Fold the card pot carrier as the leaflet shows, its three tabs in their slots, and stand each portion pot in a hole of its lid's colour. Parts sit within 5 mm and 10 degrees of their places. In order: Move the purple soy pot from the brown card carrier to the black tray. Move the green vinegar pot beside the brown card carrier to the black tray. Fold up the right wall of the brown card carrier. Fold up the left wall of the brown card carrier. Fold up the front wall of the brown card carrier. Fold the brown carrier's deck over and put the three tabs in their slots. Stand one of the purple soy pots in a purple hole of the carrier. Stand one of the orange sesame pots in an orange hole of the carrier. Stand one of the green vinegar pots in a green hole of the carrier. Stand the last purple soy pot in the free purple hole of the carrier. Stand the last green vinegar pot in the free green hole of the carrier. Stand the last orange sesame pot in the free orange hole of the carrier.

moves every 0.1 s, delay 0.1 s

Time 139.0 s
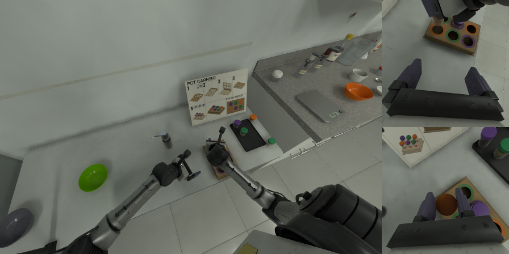C558 R536677333510570571599500487043e593663249 L507674300565564540553500415094e426637218

R500522499
R500522499
R500519500
R500514500500500500514
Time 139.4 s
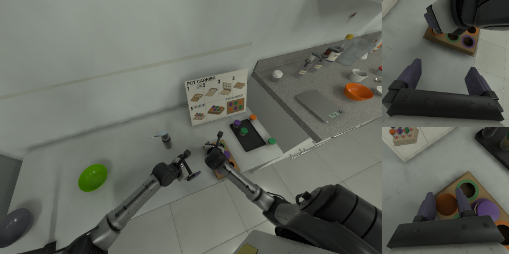C558 R536686333510570571599499487043e594663247 L507674300565564540553500415094e426637218

R500507500500500501506
R500503500
hold
hold
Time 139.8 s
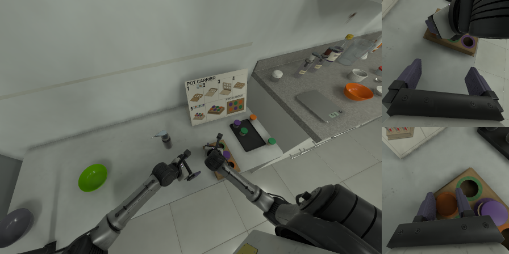C558 R536688332509570571599500487045e594663247 L507674300565564540553500415094e425637218

hold
hold
hold
R500486501
R503474502500500500513e500500504
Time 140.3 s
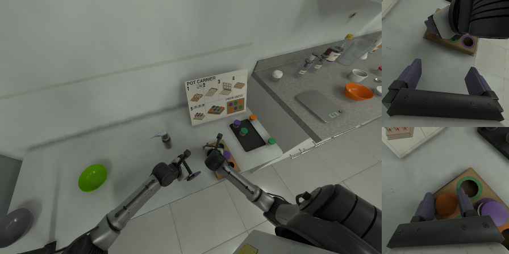C558 R536688333509570571599500487049e594663247 L507674300565564540553500415094e425637218

R516473509e510497507
R531482515500499499500e523493509
R543490521e534488511
R548496524500498500500e538484510
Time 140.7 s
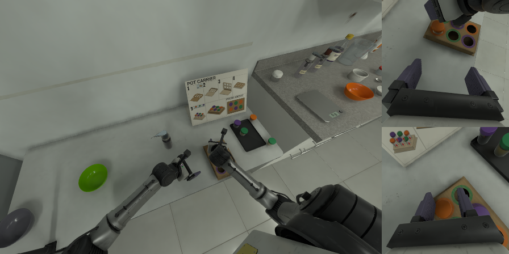C558 R544679337509570571599500488052e602660251 L507674300565564540553500415094e426637218

R550499526e539482508
R550500525500498500500e538480508
R550499525500498500500e536479508
R549499525500498500500e534478508
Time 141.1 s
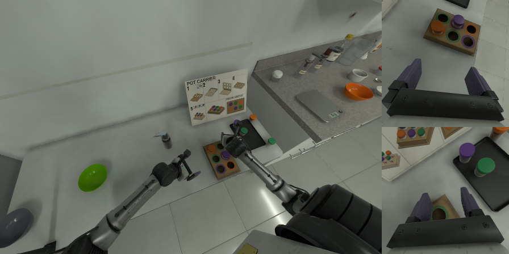C558 R564678347507570571600500491062e618652254 L507674300565564540553500415094e425637218

R549500525e531477508
R547500524500499500500e529477508
R540499520500499500500e523481507
R530499515e516486505
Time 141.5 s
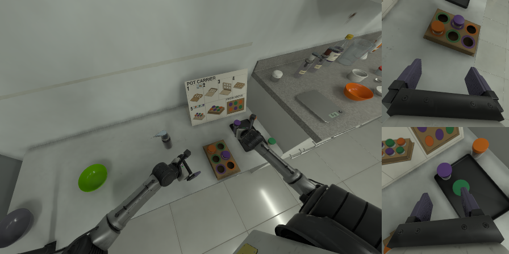C558 R584678357505570571600500493062e629643258 L507674300565564540553500415094e425637218

R516500507
hold
R500500500
hold
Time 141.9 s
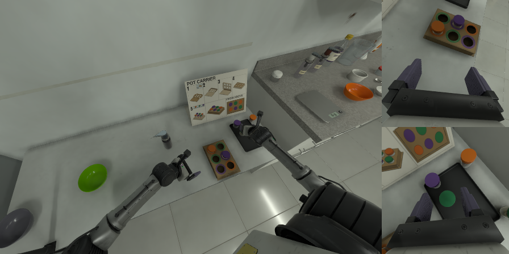C558 R590678360505570571600500493062e632641258 L507674300565564540553500415094e425637218

hold
hold
R500501499500499500500
hold
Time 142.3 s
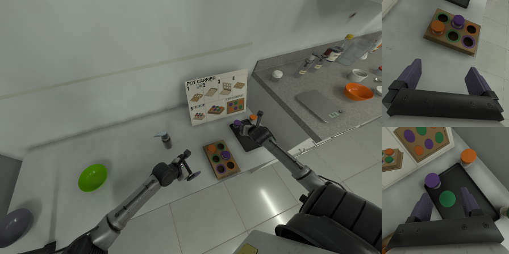C558 R590678360505570571600500493062e632641258 L507674300565564540553500415094e426637218

R500500500
R500501501
R499509504
R500517508
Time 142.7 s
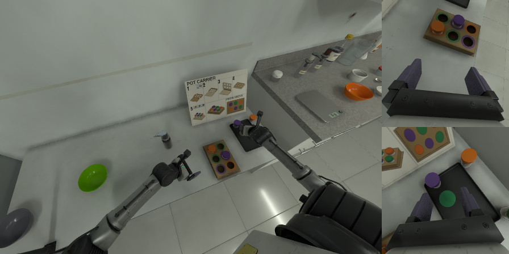C558 R590679361504570571600500494062e631641259 L507674300565564540553500415094e425637218

R500522508
R500521506500500500475
R500515503
R500508501
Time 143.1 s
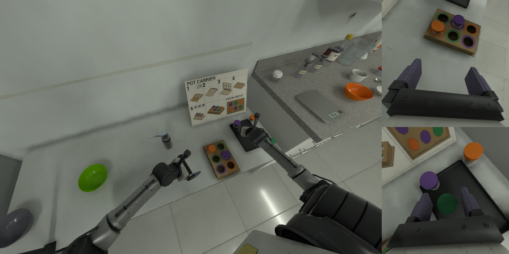C558 R590687363504570571600500494062e628643260 L507674300565564540553500415094e426637218

R500503500
hold
hold
hold
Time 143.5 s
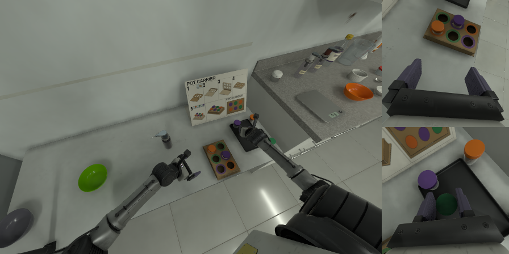C558 R590688364504570571600500494043e628643260 L507674300565564540553500415094e425637218

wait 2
R500488500e502499500
R499475500e506495501
R497465499500501500500e508492503
R493464496500502500500e505494503
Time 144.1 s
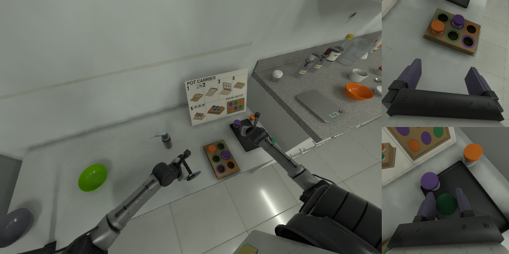C558 R590681363504570571600500494043e630642261 L507674300565564540553500415094e425637218

R480475486500506500500e492507499
R466489477500509500500e476522494
R457498472500511500500e464530491
R456500471500511500500e459529491
